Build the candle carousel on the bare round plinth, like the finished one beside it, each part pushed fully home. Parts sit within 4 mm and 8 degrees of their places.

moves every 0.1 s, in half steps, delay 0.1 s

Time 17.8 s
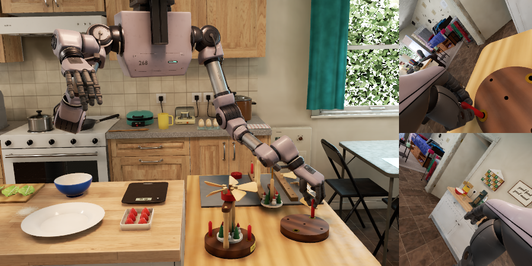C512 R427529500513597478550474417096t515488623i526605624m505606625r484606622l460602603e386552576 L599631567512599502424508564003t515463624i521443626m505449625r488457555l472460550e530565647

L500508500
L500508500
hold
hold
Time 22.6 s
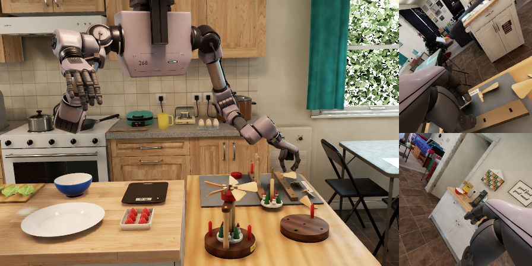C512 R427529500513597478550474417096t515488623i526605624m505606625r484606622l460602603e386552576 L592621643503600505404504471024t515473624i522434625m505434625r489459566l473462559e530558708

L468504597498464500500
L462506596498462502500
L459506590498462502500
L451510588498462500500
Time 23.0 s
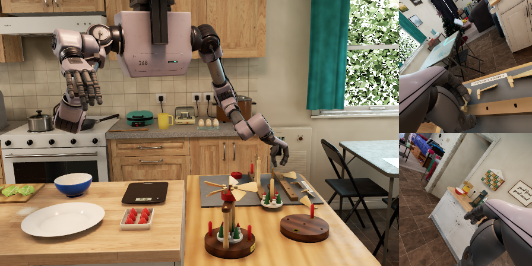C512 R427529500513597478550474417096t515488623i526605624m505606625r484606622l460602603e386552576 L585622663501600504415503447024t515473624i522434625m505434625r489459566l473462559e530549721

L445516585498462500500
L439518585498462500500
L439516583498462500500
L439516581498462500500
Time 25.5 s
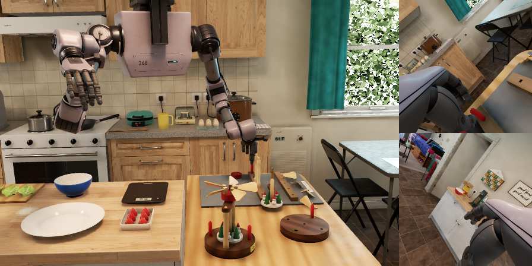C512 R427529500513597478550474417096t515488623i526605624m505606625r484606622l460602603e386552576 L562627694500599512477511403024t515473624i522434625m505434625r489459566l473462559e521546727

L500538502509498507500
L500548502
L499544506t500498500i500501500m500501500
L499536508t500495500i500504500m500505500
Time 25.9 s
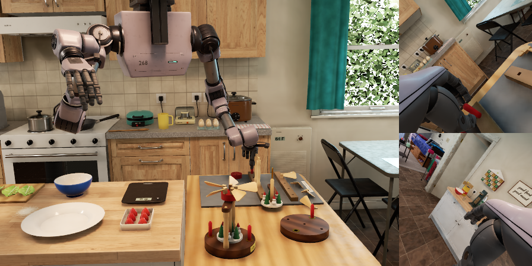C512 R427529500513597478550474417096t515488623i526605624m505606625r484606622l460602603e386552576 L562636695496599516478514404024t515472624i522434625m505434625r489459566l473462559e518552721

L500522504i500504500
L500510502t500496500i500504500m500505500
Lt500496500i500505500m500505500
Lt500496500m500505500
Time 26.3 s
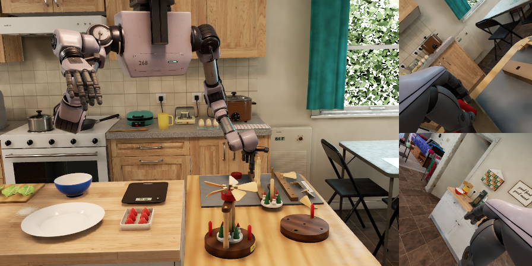C512 R427529500513597478550474417096t515488623i526605624m505606625r484606622l460602603e386552576 L562639695496599515477514404012t515467624i522439625m505440625r489459566l473462559e518553720

Lt500496500i500505500m500505500
L500500500t500496500i500505500m500505500
Lt500501500i500501500m500505500
L500496500t500498500i500502500m500501500
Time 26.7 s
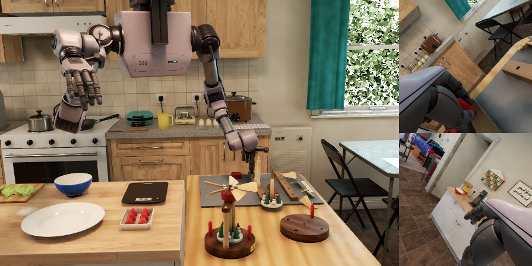C512 R427529500513597478550474417096t515488623i526605624m505606625r484606622l460602603e386552576 L562639695497599515477514404006t515466625i521443626m505446626r489459566l473462559e518553720

L500488498t501492498i500504499m500501499
L500482498t501488496i500506498m500502498r500500497l500500497
L500478498m500503498
L500474498t501489497i499507498m500504498r500500497
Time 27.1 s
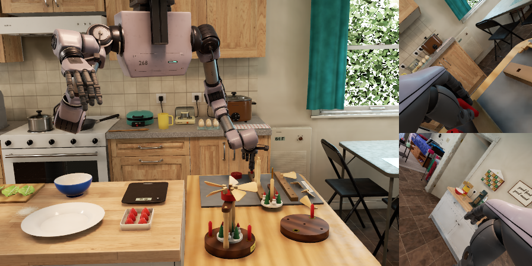C512 R427529500513597478550474417096t515488623i526605624m505606625r484606622l460602603e386552576 L562636695497599515477514404004t514463624i521443626m505446625r489459563l473462557e518551722

L502472498r500500497l500500498
L502482500m500504498l500500498
Li499508497r500500497l500500498
Lr500499497l500499498
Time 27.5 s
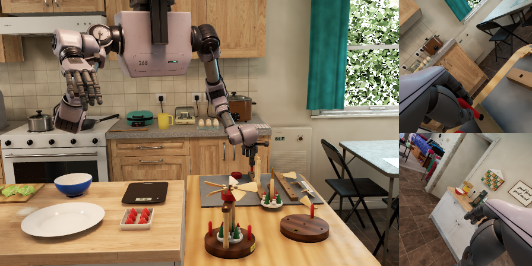C512 R427529500513597478550474417096t515488623i526605624m505606625r484606622l460602603e386552576 L562632695497599515477514404004t514463625i521443626m505446625r489459560l473462555e520550724

hold
L503498494500502500500t503489497r500499498l500499498
L526492470500516500500t503488496r500499498l500499498
L551486439500530498500
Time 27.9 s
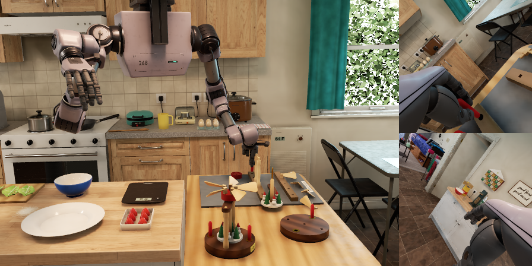C512 R427529501513597478550474417096t515488623i526605624m505606625r484606622l460602603e386552576 L564631693497599515474514405004t515464625i521443626m505447625r488458557l473461552e520550722

L566484422500538498500r500499499l500499499
L566484422500540498500t502487496i499508497m500504499
L564484426498540498500t502486495i499509496m500505498
L566484422498540498500i499509497
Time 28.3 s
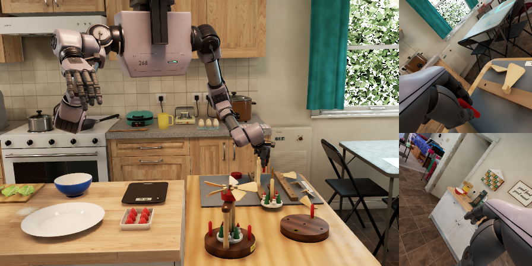C512 R427529500513597478550474417096t515488623i526605624m505606625r484606622l460602603e386552576 L577628677502599515448514416003t515463625i521443626m505447625r488457556l472460551e524556714

L566484420498540498500
L562486421500540498500
L555486419500540498500
L547488416498540498500
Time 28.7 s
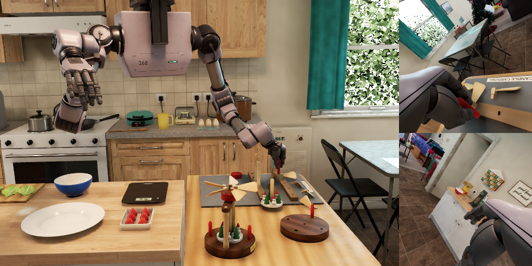C512 R427529500513597478550474417096t515488623i526605624m505606625r484606622l460602603e386552576 L591625660507599513426514434003t515463624i521442626m505447625r488457556l472460551e529560705

L537492413498540500500
L528496409498540500500
L522498402498540498500
L516498400498540498500
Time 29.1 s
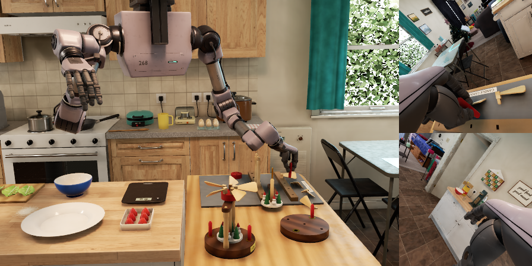C512 R427529500513597478550474417096t515488623i526605624m505606625r484606622l460602603e386552576 L598624641510599510411514457003t515463624i521442626m505447625r488457556l472460551e529564695

L512498399498540498500
L510500399498540500500
L509500397498540500500i499511496m500504498
L510500399496540500500
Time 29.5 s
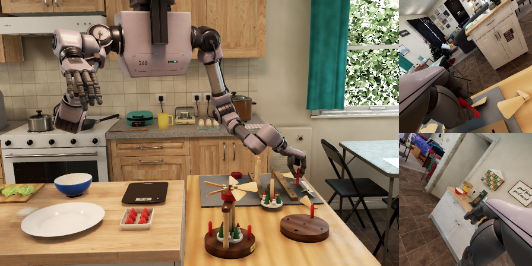C512 R427529500513597478550474417096t515488623i526605624m505606625r484606622l460602603e386552576 L600623620513599506402514484003t515463624i521443626m505447625r488457556l472460551e527567682

L508500399496540500500
L508502399498540500500
L502502400498540500500
L496502402496540500500
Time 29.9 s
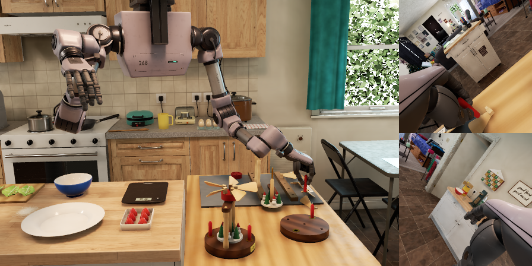C512 R427529500513597478550474417096t515488623i526605624m505606625r484606622l460602603e386552576 L602624598514599502402513513003t515463624i521443626m505447625r488457556l472460551e528569670

L486504405496540500500
L476506406498540500500
L466508409498538500500
L458508409498538502500
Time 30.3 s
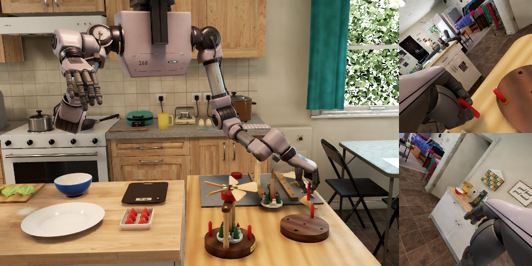C512 R427529500513597478550474417096t515488623i526605624m505606625r484606622l460602603e386552576 L597625578513599497409514540003t515463624i521443626m505447625r488457556l472460551e526568659

L452508412498540502500
L452508412498540502500
L451512414498540502500
L450510410496540502500
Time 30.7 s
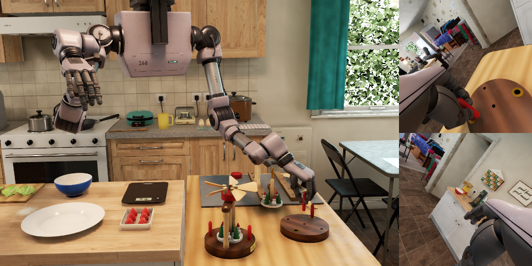C512 R427529500513597478550474417096t515488623i526605624m505606625r484606622l460602603e386552576 L587627560511599493424513564003t515463624i521443626m505447625r488457556l472460551e522567647

L450510412498540500500
L455512419498536500500
L469522446498524502500
L486528477498512502500
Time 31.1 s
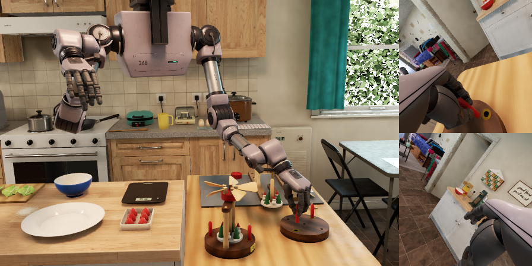C512 R427529500513597478550474417096t515488623i526605624m505606625r484606622l460602603e386552576 L578630543508599489442514580003t515463624i521443626m505447625r488457556l472460551e521563635

L498522496
L500508500500500500500
hold
hold
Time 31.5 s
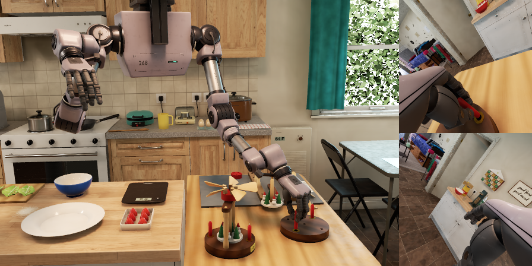C512 R427529500513597478550474417096t515488623i526605624m505606625r484606622l460602603e386552576 L578632543507599489443513581003t515463624i521443626m505447625r488457556l472460551e522563634

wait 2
L502502500m500503499
L502506502
L502508500
L502508500
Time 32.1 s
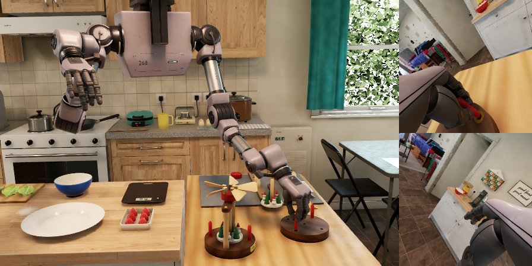C512 R427529500513597478550474417096t515488623i526605624m505606625r484606622l460602603e386552576 L578633543507599489443513581003t515463624i521443626m505447625r488457556l472460551e522562634

L500508500
L500506500
L500508500
L500508500
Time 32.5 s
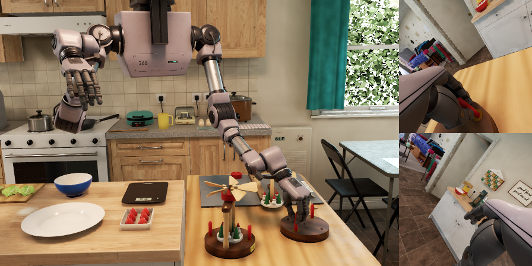C512 R427529500513597478550474417096t515488623i526605624m505606625r484606622l460602603e386552576 L578635543507599489443513581003t515463624i521443626m505447625r488457556l472460551e522562633

hold
hold
hold
L500506500500500498500
L498512500
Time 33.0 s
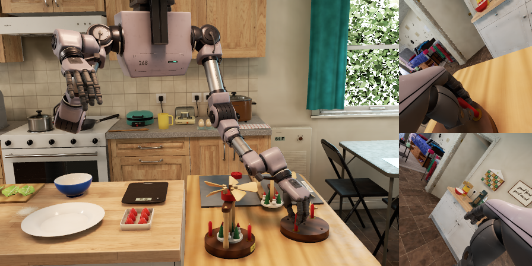C512 R427529500513597478550474417096t515488623i526605624m505606625r484606622l460602603e386552576 L578636543508599489443514581003t515463624i521443626m505447625r488457556l472460551e523562633

L498514502498500498500
L498514502498500498500
L498514504498500496500t503488496i499511496
L498514502
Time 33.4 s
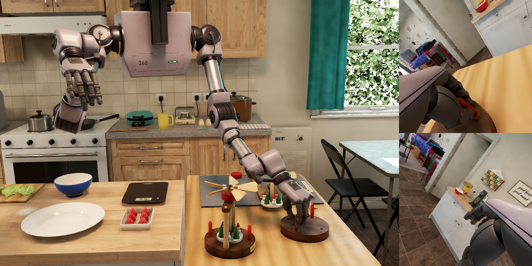C512 R427529500513597478550474417096t515488623i526605624m505606625r484606622l460602603e386552576 L578638543509599488443515581003t514462624i521443626m505447625r488457556l472460551e523562632

L498510502500500498500
hold
L498504502
hold
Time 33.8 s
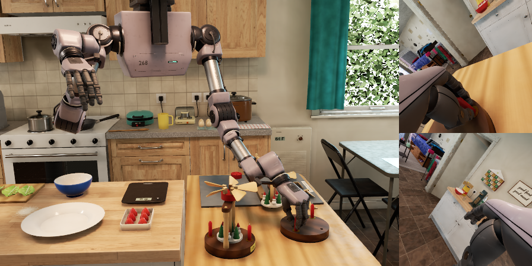C512 R427529500513597478550474417096t515488623i526605624m505606625r484606622l460602603e386552576 L578639543511599487443517581003t515463624i521443626m505447625r488457556l472460551e523562632

Lt502490497i499509497m500502499
Lt501497499i500503499m500501500
Lt500501500i500499500m500499500
hold
Lt500501500i500499500m500499500
Lm500499500
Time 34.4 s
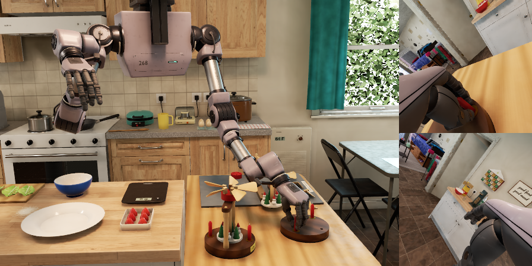C512 R427529500513597478550474417096t515488623i526605624m505606625r484606622l460602603e386552576 L578639543511599487443517581006t515465624i522441626m505446625r488457556l472460551e523562632

Lt500503500i500498500m500496500
Lt500506500i501494499m500490500r500501503l500501502
Lt500508500i501491499m500486500r500501505l500501504
Lt500505500i501494499m500491500r500501505l500501504
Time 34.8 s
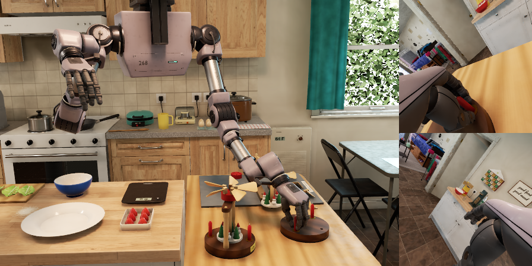C512 R427529500513597478550474417096t515488623i526605624m505606625r484606622l460602603e386552576 L578639543511599487443517581019t515470624i522435625m505436625r488458559l473461553e523562632

Li500498500m500497500r500501505l500501505
Li500501500r500501505l500501504
L500498500r500501504l500501503
L500492500
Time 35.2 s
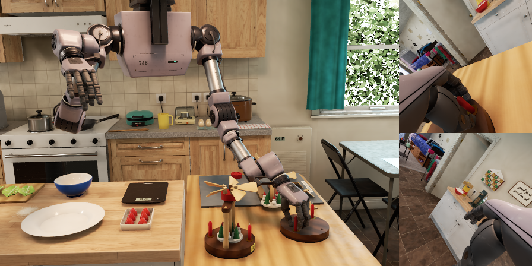C512 R427529500513597478550474417096t515488623i526605624m505606625r484606622l460602603e386552576 L578639543511599487443517581024t515472624i522433625m505433625r489459565l473462558e523562632

L500482500l500500501
L498466500
L496454504
L495448506
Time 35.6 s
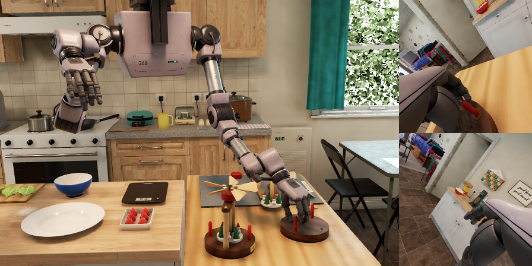C512 R427529500513597478550474417096t515488623i526605624m505606625r484606622l460602603e386552576 L578633544511599487443517581024t515473624i522433625m505433625r489460566l473462559e521564636

L493446513500498500500
L491440539502486502500
L490438571502472504500t500502500i500498500m500499500
L489436589502462504500
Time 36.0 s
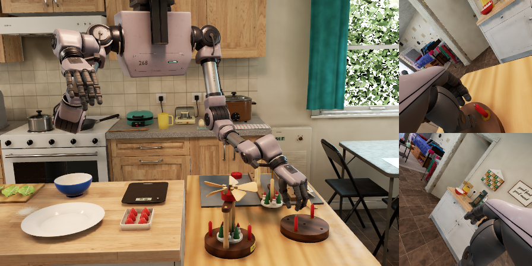C512 R427529500513597478550474417096t515488623i526605624m505606625r484606622l460602603e386552576 L576621552511599489436515575025t515473624i522433625m505433625r489460566l473462559e516568646

L490438591502462504500i500499500m500499500
L490436591504462504500
L490440595504460504500
L490450595504460504500
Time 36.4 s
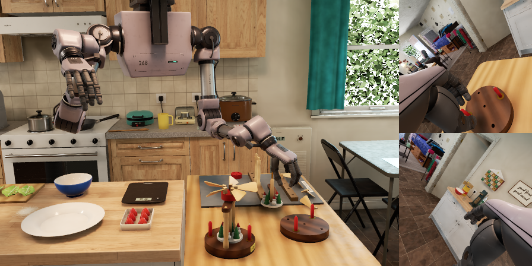C512 R427529500513597478550474417096t515488623i526605624m505606625r484606622l460602603e386552576 L573607571510599493417512555027t514474624i522432625m505432625r489460566l473462559e508570658

L490462599504460504500
L489476609502460504500
L489490611502460504500
L489498611502462504500
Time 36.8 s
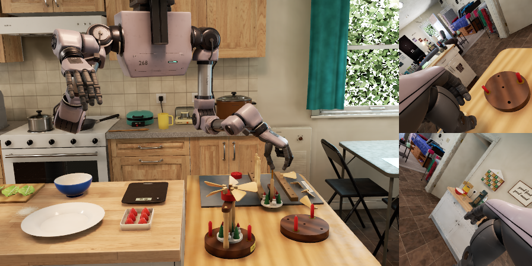C512 R427529500513597478550474417096t515488623i526605624m505606625r484606622l460602603e386552576 L571602593509600497405509530027t514474624i522432625m505432625r489460566l473462559e503571671

L489500609502462504500
L490500613502462504500
L489502611502462504500
L489502609500462504500
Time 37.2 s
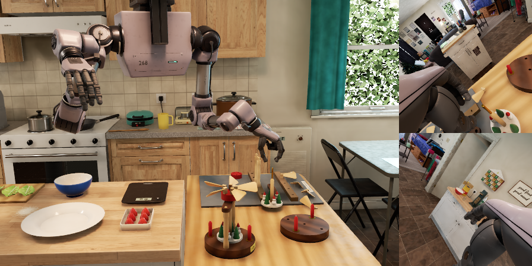C512 R427529500513597478550474417096t515488623i526605624m505606625r484606622l460602603e386552576 L568602616506600500400506504027t515474624i522432625m505432625r489460566l473462559e500568687

L489506611500460504500
L490508613500460504500
L490512613500462504500
L489514611500462504500
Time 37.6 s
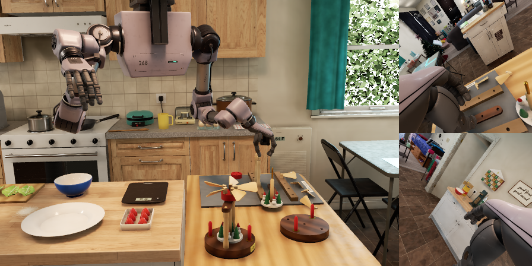C512 R427529500513597478550474417096t515488623i526605624m505606625r484606622l460602603e386552576 L566603639503600500403503476027t515474624i522432625m505432625r489460566l473462559e502562706

L489516611500462504500
L487516611500462504500
L488516601500466504500
L493510565500478502500
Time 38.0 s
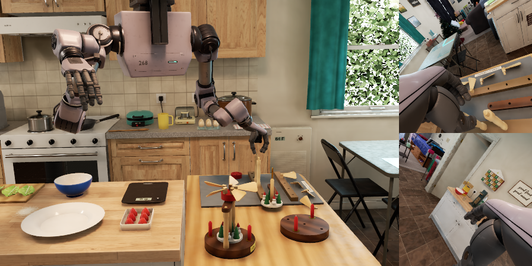C512 R427529500513597478550474417096t515488623i526605624m505606625r484606622l460602603e386552576 L563606662500600500413500451027t515474624i522432625m505432625r489460566l473462559e507550724

L498504526500490502500
hold
hold
L500520498
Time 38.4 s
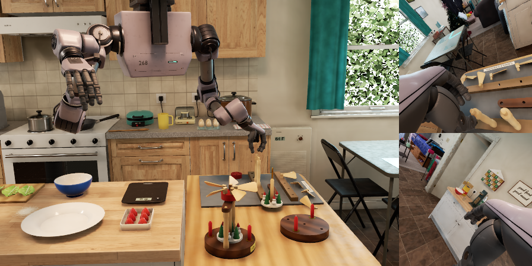C512 R427529500513597478550474417096t515488623i526605624m505606625r484606622l460602603e386552576 L563607665500600500415500447027t515474624i522432625m505432625r489460566l473462559e509548727

L500540496
L498556498502500498500
L500558500
L498554500
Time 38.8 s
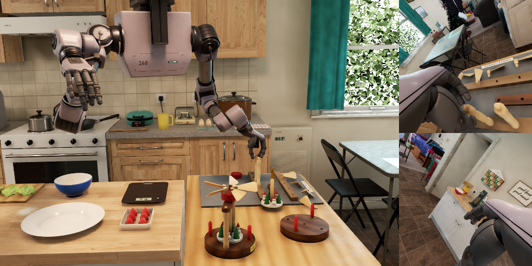C512 R427529500513597478550474417096t515488623i526605624m505606625r484606622l460602603e386552576 L563617665500600501415501447027t515474624i522432625m505432625r489460566l473462559e505551723

L500544500t500497500i500501500m500501500
L500532500t500494500i500504500m500504500
L500522500i500504500m500504500
L500510500t500495500i500504500m500504500
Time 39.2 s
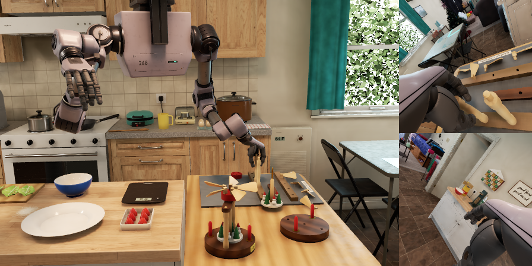C512 R427529500513597478550474417096t515488623i526605624m505606625r484606622l460602603e386552576 L563624665501600501415501448019t515470625i522435625m505435625r489460566l473462559e503553720

Lt500495500i500504500m500504500
Lt500495500i500504500m500504500
L500500500t500495500i500505500m500505500
Lt500495500i500505500m500505500
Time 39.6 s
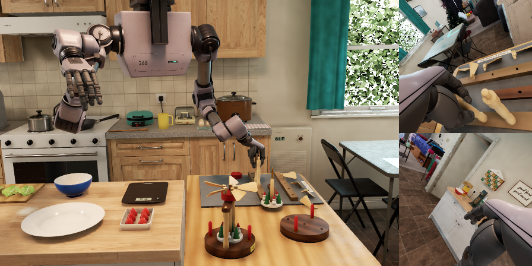C512 R427529500513597478550474417096t515488623i526605624m505606625r484606622l460602603e386552576 L562625665501600501415501448010t515465625i522440625m505440625r489460566l473462559e503553720

Lt501500500i500505500m500499500
L500494500t501494498i500502499m500502499
L500488500t502486495i500504498m500505497r500500498l500500498
L500482500t501485495i500504498m500506498r500500497
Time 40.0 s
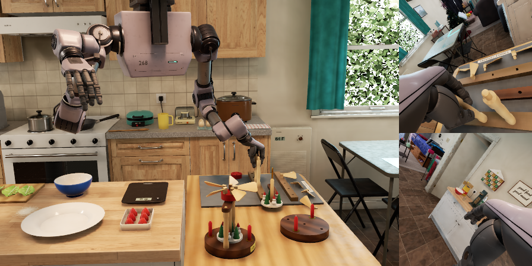C512 R427529500513597478550474417096t515488623i526605624m505606625r484606622l460602603e386552576 L562623665501600501415501447007t515463624i521442625m505441625r489459565l473462559e504553721

L500478500i500505498m500506497r500500497l500500497
L500474500i500506498m500507497r500500497
L502472500r500500497l500500498
L500482500r500500497l500500498
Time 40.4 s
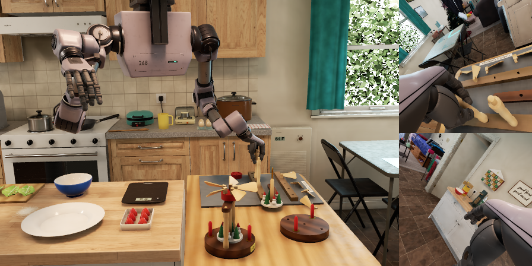C512 R427529500513597478550474417096t515488623i526605624m505606625r484606622l460602603e386552576 L563618665501600501415501448006t515462624i521442625m505441625r489459561l473462556e505552722

hold
Lr500499497l500499498
hold
L506494498500502500500r500499498l500499498
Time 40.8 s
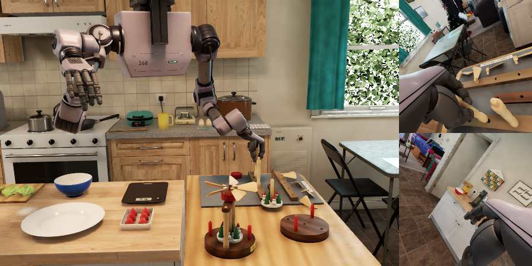C512 R427529500513597478550474417096t515488623i526605624m505606625r484606622l460602603e386552576 L562617665501600501415501448006t515462624i521442625m505441625r488459558l473461553e505551723

L527466492500504500500
L553438482500508500500r500499499l500499498
L561434461500518500500t501487495
L551448437500528500500r500499499l500499499
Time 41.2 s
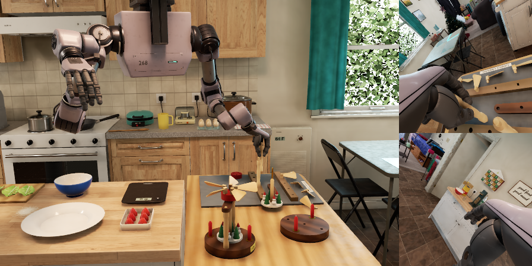C512 R427529501513597478550474417096t515488623i526605624m505606625r484606622l460602603e386552576 L571608661501600501412501453006t515462624i521442625m505441625r488458556l472460551e519549725

L532472423500534500500m500508497
L517490418502538500500
L511500417500538500500
L509500417500538498500
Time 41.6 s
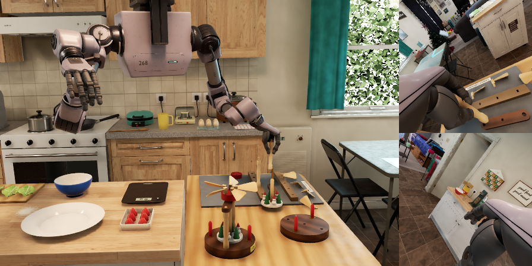C512 R427529500513597478550474417096t515488623i526605624m505606625r484606622l460602603e386552576 L576604644500600501403501477006t515462624i521442625m505441625r488457556l472460551e522556715

L511500417500538498500t501485495i499507498m500509496
L509500415500538500500t501484494i499508497
L511500417500538500500t501483494m500510496
L511500417500538498500m500510495
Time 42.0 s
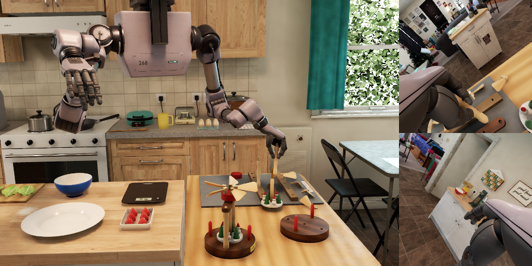C512 R427529500513597478550474417096t515488623i526605624m505606625r484606622l460602603e386552576 L578604627501600501400501505005t514462624i521443625m505441625r488457556l472460551e520563703

L511500417498538498500
L511500415498538500500
L511500417500538500500
L509500417500538498500
